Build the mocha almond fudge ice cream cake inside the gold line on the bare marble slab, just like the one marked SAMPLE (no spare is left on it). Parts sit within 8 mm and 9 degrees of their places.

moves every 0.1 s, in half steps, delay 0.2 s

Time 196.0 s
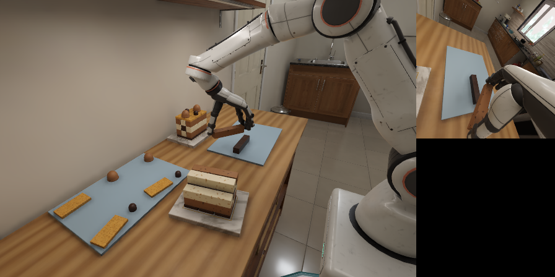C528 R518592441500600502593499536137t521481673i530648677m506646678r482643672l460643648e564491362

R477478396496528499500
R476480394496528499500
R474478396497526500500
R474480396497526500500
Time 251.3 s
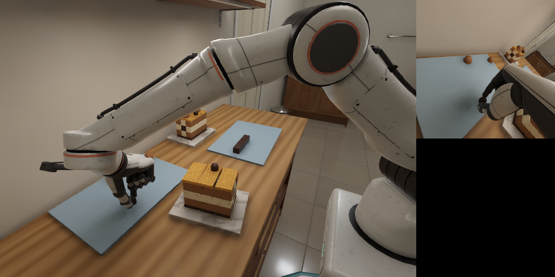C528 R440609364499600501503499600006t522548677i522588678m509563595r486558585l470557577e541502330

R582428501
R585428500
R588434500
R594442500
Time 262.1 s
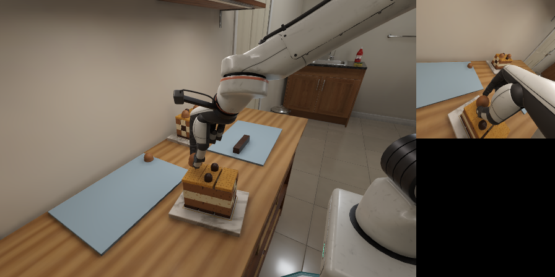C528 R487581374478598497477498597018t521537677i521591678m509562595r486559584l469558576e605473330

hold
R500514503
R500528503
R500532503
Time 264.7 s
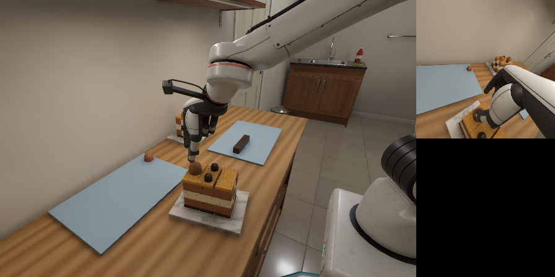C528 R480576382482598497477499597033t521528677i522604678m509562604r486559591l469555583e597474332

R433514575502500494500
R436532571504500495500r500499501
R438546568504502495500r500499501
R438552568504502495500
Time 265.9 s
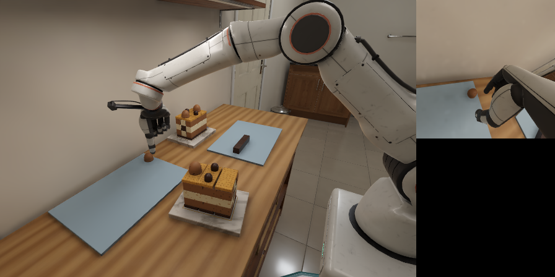C528 R439603429499600499477500597033t521528677i522604678m509562605r486557594l470555585e543507358

R480518525
R491508511
R497500503503500503500
hold
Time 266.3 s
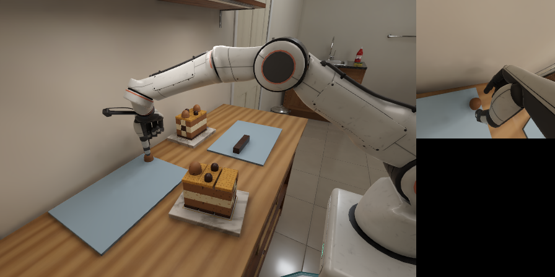C528 R433608435500600500477500597033t521528677i522604678m509562605r486557594l470555585e537517362

R501498498
hold
hold
hold
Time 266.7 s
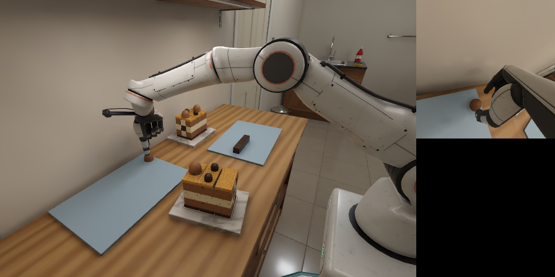C528 R433608435499600501477499597033t521528677i522604678m509562605r486557594l470555585e537517362

R501498498
hold
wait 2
R503520500
R503540500500502500500
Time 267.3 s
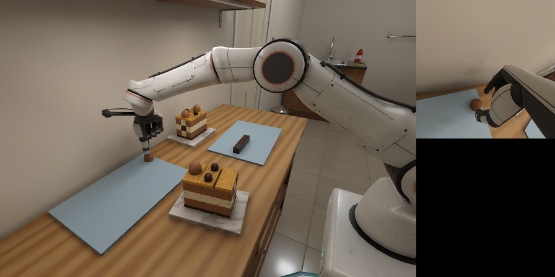C528 R433608435499600501477499597033t521528677i522604678m509562605r486557594l470555585e537517362

R503544500
R500532500500500500500
R503522500
R503514500
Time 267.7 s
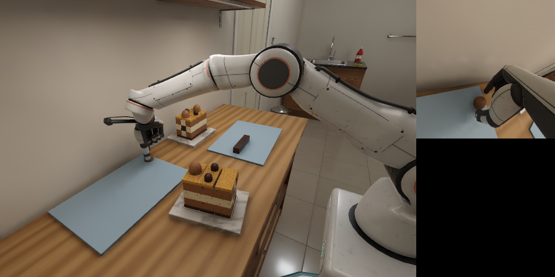C528 R433617435500600501478499598033t521528677i522604678m509562605r486557594l470555585e535521362

hold
hold
hold
Rt501503500i500496500
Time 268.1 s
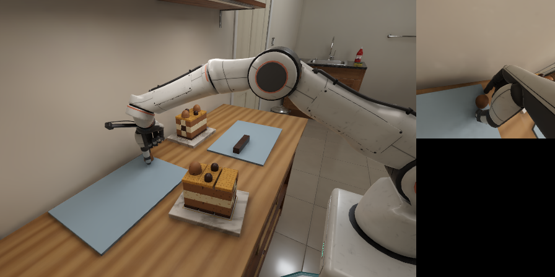C528 R433619435500600501478499598033t521528677i522604678m509562605r486557594l470555585e535521363

Rt501506500i500494500
Rt500505500
Rt500505500i500494500
Rt500504500i500494500
Rt500504500i500494500
Rt500504500i500494500
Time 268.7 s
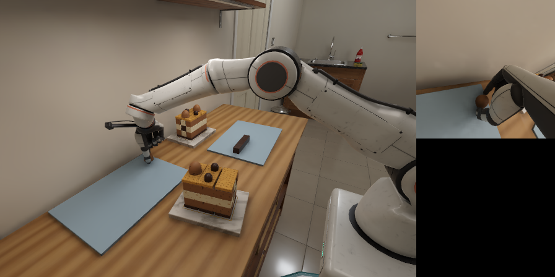C528 R433619435500600501478499598024t521534677i522597678m509562605r486557594l470555585e535521363

Rt500505500i500494500
Rt500501499i500498499
Rt500504499i500495498m500500498r500500498l500501498
Rt500505499i500494498m500500495r500500496l501500496
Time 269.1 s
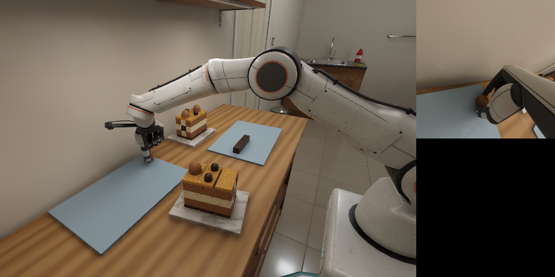C528 R433619435500600501478499598018t522537677i522592679m509562605r486557594l470555585e535521363

R503492500t500506499r500500496
R503482500m500500495r500500496l501501496
R504466498m500500495r500500496l501501496
R508452494r500500496
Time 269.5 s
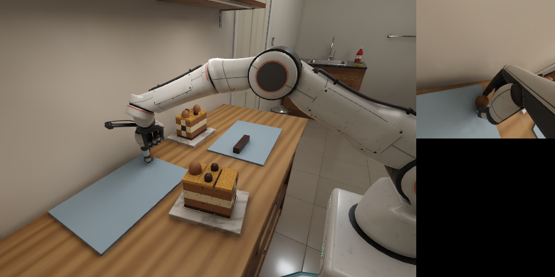C528 R433617435500600501478499598018t521537677i521591678m509562600r486557589l470555581e535521362

R521442484m500500496r500501497l500501497
R536442472
R551440457m500501498r499502498
R564442444
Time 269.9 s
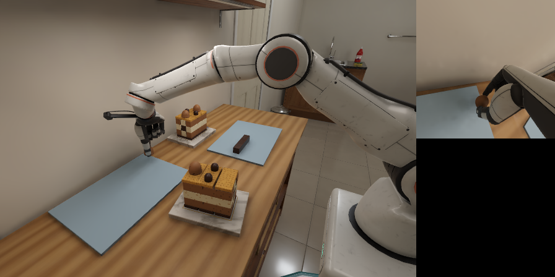C528 R437606431499600501478499597018t521537677i521591678m509562595r486558585l470557577e540511359

R572444441
R574444439
R572446438
R572446438
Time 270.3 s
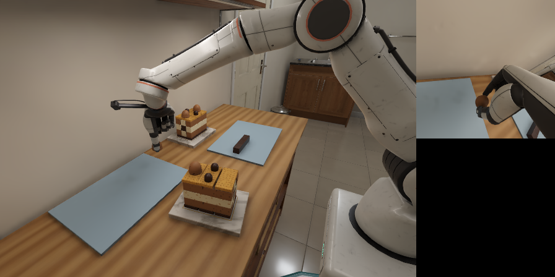C528 R451594419498600502478498597019t521537677i521591678m509563594r486559584l470557576e555493350

R574444439
R574444439
R575448437
R575454437
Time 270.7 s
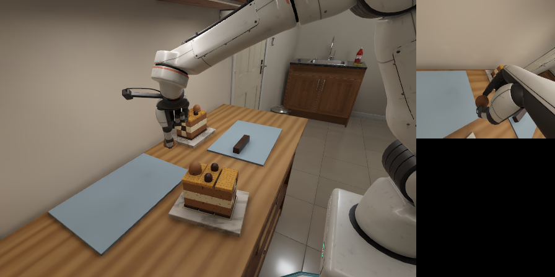C528 R466582405498600502478498597019t521537677i521591678m509563594r486559584l470557576e572481341

R576462436
R578474434
R581488430
R583500431
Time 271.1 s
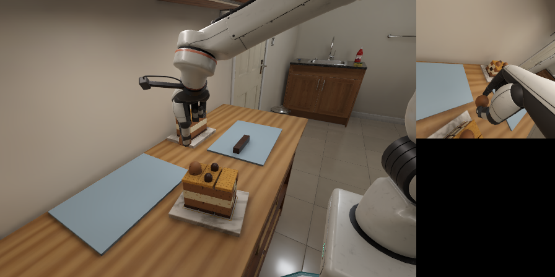C528 R483574390499600502478498597019t521537677i521591678m509563594r486559584l470557576e590475334

R583510431
R580516431
R572524438
R562528447
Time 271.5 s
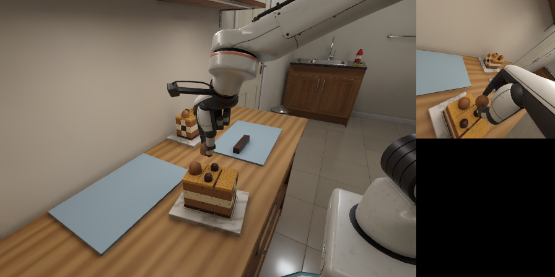C528 R500575375498600502478498597019t521537677i521591678m509563594r486559584l470557576e608473329

R545524462
R529518477
R513510490
R505502497
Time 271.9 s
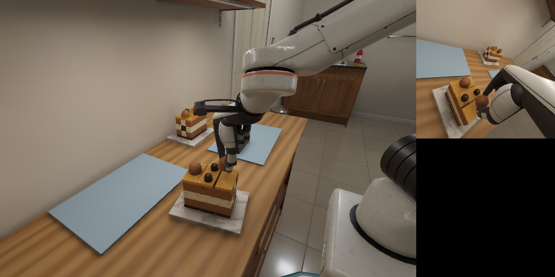C528 R510580366499600502478498597019t521537677i521591678m509563594r486559584l470557576e617474329

hold
hold
hold
hold
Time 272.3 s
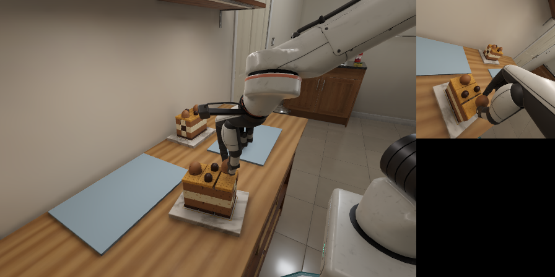C528 R511581365500600501478499598019t521537677i521591678m509563594r486559584l470557576e617474329

R500500503
hold
hold
hold
R499514502
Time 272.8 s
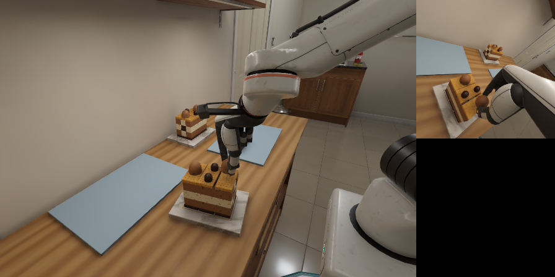C528 R511581366500600501478499598019t521537677i521591678m509563594r486559584l470557576e617474329

R499528504502500501500
R499530504
R500524503
R500516503
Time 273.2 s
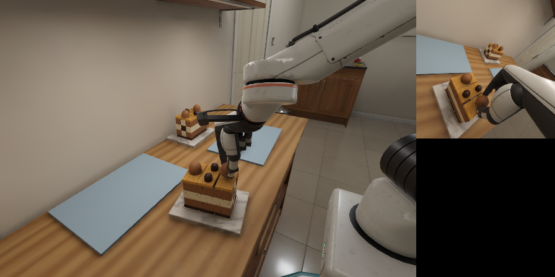C528 R510586366500600501478499598019t521537677i521591678m509563594r486559584l470557576e614473329

R502510501
hold
hold
hold
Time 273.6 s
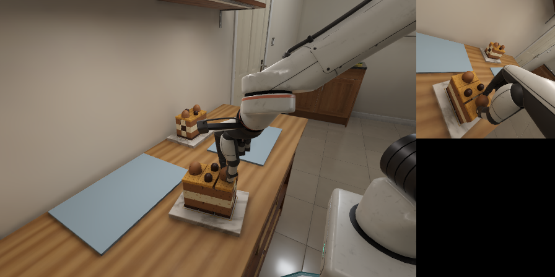C528 R510589366499600501478499598019t521537677i521591678m509563594r486559584l470557576e612473329

R502502501t500503499i501498499
Rt501500500i500499500
Rt500499500i500501500
Rt500498500i500502500
R500498500t500497500i500502500
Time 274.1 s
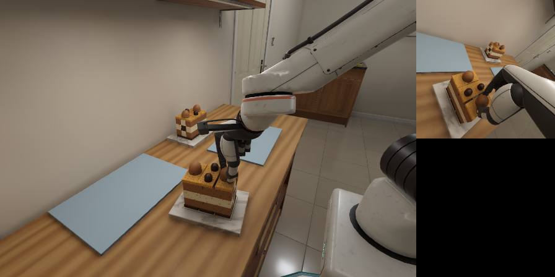C528 R510589366499600501478499598020t522537677i522592678m509563594r486559584l470557576e612473329

R500496500t500497500i500503500
R502488501t500492500i500510500m500500503r500500503l500499502
R502480501t500488500i500514500m500499507r500498504l501498504
R503464500t500484500i500517500m499499507r500497505l501497504
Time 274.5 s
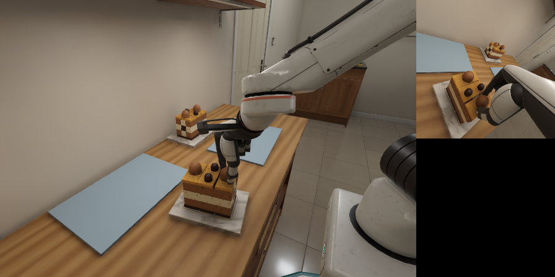C528 R510588366499600501478499598024t521534677i522595678m509563594r486559584l470557576e613473329

R504452495t500490500m499499507r500498504l501498504
R514448483m500500505r500500503l500500503
R527452468m500500503r500500503
R547462453r500500502l501501502
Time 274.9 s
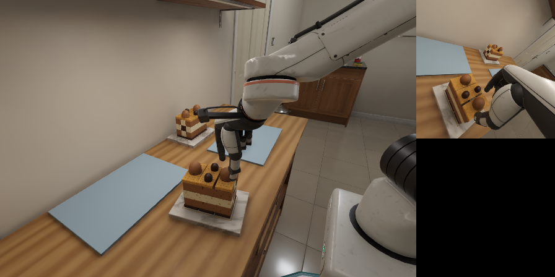C528 R511580365499600501478498598047t521519677i522613678m509562603r486556590l470554581e619474329

R563470449m500500501r500501502l501501502
R577474457r500501502
R587476470
R587478486
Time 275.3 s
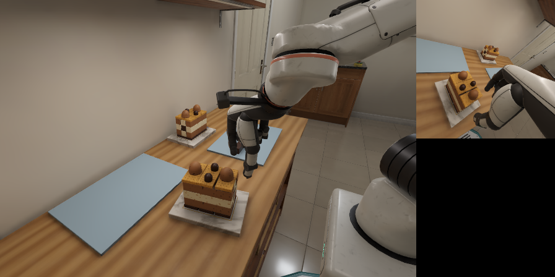C528 R522571355498600502478498598048t521518677i522613678m509562605r486557593l470555584e636478333

R578482500
R559488507
R535492508
R516496506
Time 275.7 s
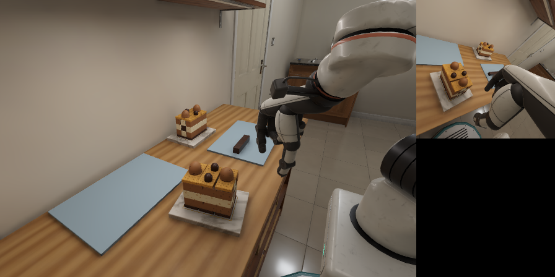C528 R539567352498600502478498597048t521518677i522613678m509562606r486557594l470556585e655488338

hold
hold
hold
hold
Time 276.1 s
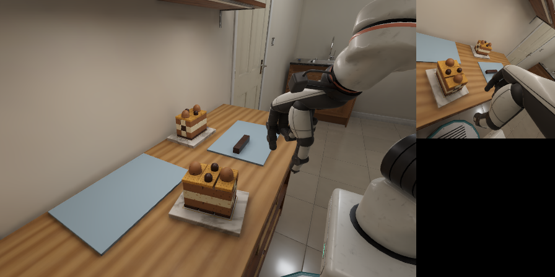C528 R543566353499600501478499597048t521518677i522613678m509562606r486557594l470556585e657489338

hold
hold
hold
hold
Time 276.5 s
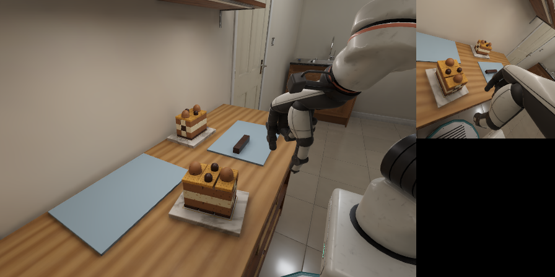C528 R543566353499600501478499598048t521518677i522613678m509562606r486557594l470556585e656489338

hold
hold
hold
hold
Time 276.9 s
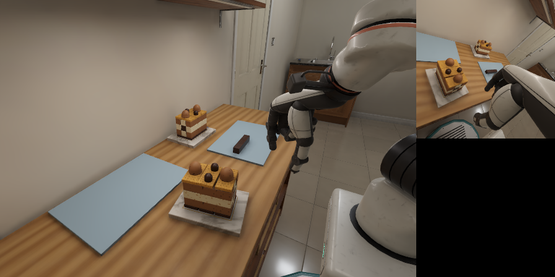C528 R543566353499600501478499598048t521518677i522613678m509562606r486557594l470556585e656489338

done
